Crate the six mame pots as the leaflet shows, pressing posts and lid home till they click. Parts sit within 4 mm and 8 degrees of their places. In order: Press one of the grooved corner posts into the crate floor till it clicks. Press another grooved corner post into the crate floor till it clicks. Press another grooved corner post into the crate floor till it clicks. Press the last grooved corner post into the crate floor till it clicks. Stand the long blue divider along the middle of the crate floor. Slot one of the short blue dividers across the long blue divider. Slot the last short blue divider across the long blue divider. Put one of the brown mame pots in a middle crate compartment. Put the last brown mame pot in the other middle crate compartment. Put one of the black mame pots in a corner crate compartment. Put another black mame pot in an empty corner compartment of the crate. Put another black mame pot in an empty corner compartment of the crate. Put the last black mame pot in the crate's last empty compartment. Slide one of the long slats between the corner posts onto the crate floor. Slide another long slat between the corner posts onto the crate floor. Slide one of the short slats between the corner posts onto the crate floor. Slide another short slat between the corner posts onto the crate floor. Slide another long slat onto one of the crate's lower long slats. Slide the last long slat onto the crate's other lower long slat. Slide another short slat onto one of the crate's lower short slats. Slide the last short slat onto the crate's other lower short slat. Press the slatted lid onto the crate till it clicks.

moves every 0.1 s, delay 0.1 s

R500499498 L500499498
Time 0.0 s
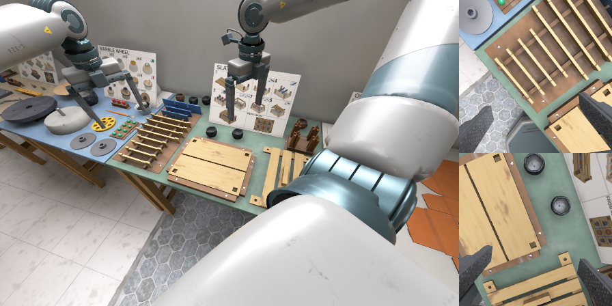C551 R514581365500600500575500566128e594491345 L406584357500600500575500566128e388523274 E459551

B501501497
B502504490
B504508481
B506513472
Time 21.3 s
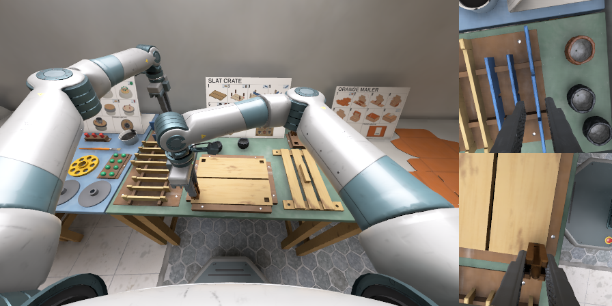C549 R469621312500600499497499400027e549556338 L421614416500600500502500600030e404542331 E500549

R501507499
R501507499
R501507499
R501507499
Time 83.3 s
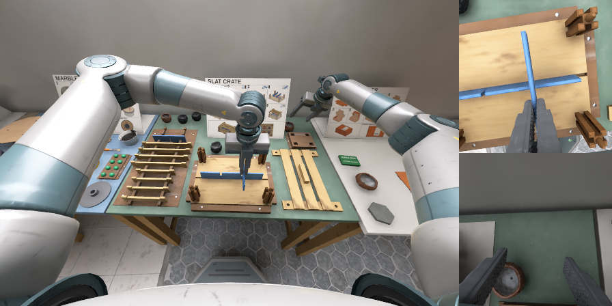C549 R598628428488591540597519485084e622563317 L513617328501600500600499497005e429537337 E500549

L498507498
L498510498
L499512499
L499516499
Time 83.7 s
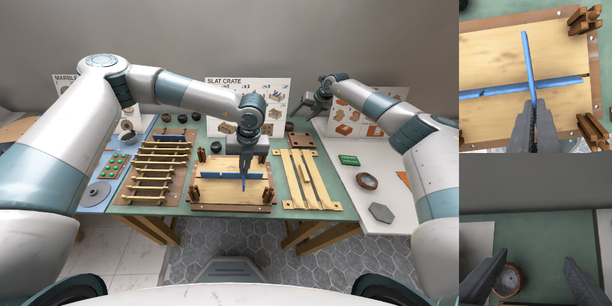C549 R598628428488591540597519485084e622563317 L513619328500600500600500498005e430537337 E500549

L499520499
L499522498
L499521499
L499517499
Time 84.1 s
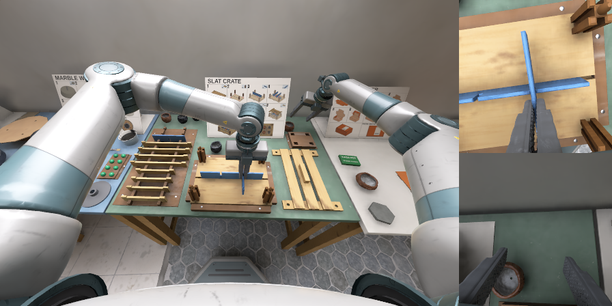C549 R598628428488591540597519485084e622563317 L513626328500600500600500498005e430541337 E500549

L499513499
hold
L499503499
hold
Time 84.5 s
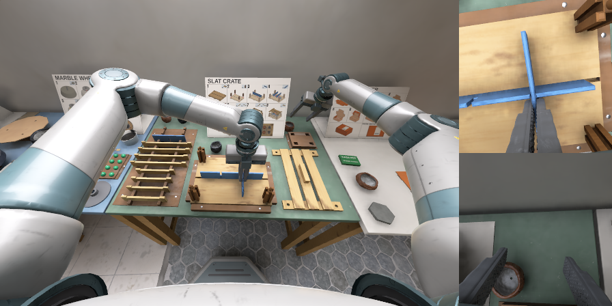C549 R598628428488591540597519485084e622563317 L513630328500600500600500498005e430544338 E500549

hold
L499500499500500500525
hold
hold
hold
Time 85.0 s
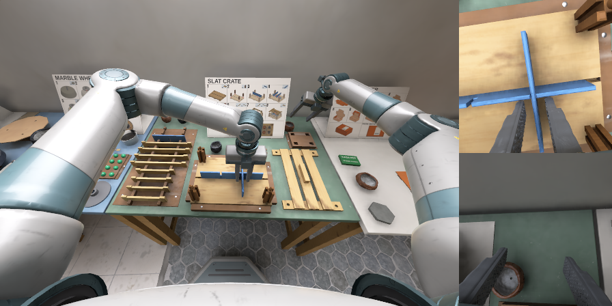C549 R598628428488591540597519485084e622563317 L513630328499600500600501498030e430545338 E500549

L500497498
L499488499
L498476500500499500500
L493461504500497500500
L485452509500493500500
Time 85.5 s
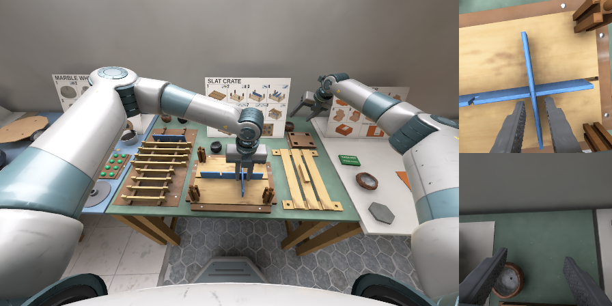C549 R598628428488591540597519485084e622563317 L513627328500600500600500498030e430543337 E500549

L473453518500487500500
L462460526500482500500
L455472531500478500500e454481489
L451482534500477500500
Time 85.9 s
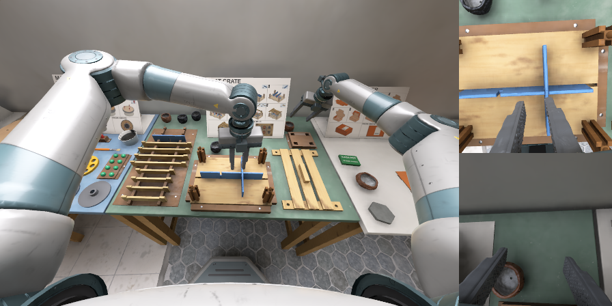C549 R598628428488591540597519485084e622563317 L506613333500600500599500510030e422534336 E500549

L450490535500476500500
L450495535500476500500
L450498535500476500500
L450499535500476500500
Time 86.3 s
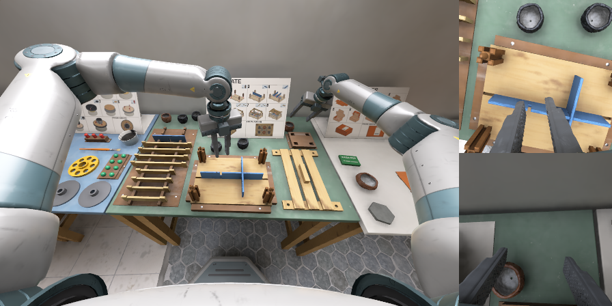C549 R598628428488591540597519485084e623563317 L490609345500600499593500536030e407531331 E500549

L450499535500476501500
L450499535501476501500
L450499535501476501500
L450500535501476500500e473503487
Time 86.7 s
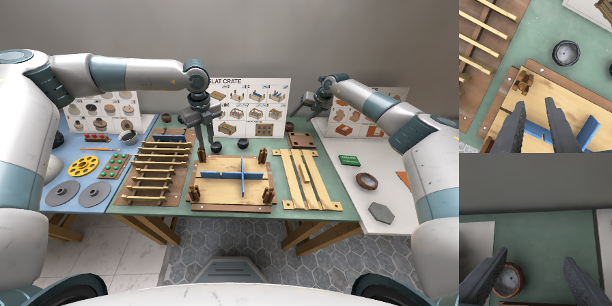C549 R598628428488591540597519485084e623563317 L474609357500600499580501560030e395532327 E500549

L449500534501476500500e477501488
L450500534501476500500
L450501535501476500500
L450501535500476500500
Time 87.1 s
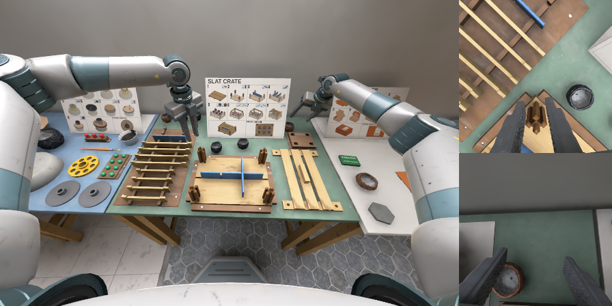C549 R598628428488591540597519485084e623563317 L458609368500600499561500579030e386533322 E500549

L450503535500475501500
L450504535501475501500
L450507535501476501500
L451509535501476500500
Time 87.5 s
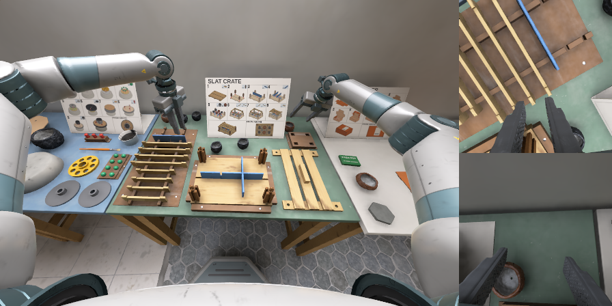C549 R598628428488591540597519485084e623563317 L442610380500600499537501593030e382535320 E500549

L453513533501477500500
L457516530501479500500
L468519522501485501500
L479519514501490501500
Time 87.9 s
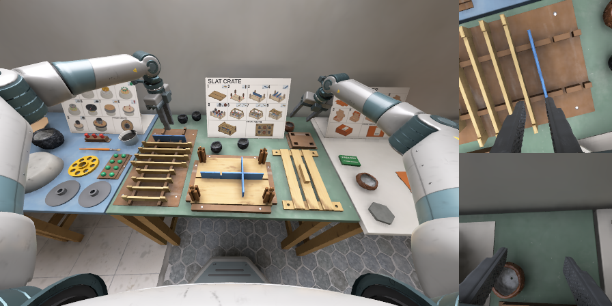C549 R598628428488591540597519485084e623563317 L427614391501600499511501599030e381538319 E500549

L490513507
hold
L498502500
hold
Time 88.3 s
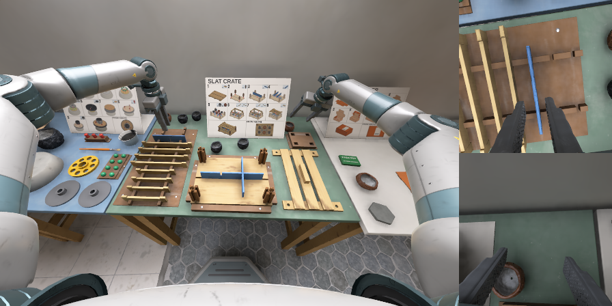C549 R598628428488591540597519485084e623563317 L422619395500600500503500600030e381541320 E500549

hold
hold
L504508498e506502504
L508518498
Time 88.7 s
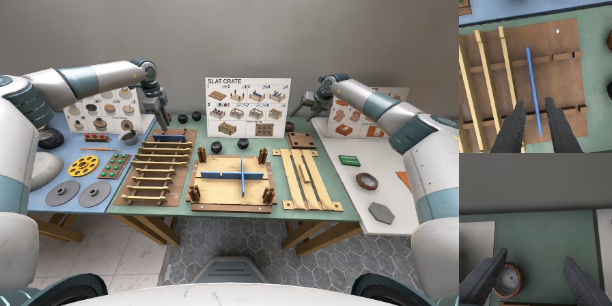C549 R598628428488591540597519485084e623563317 L421619395500600500503500600030e381541320 E500549

L511531498
L510539499
L507537499
L504530498
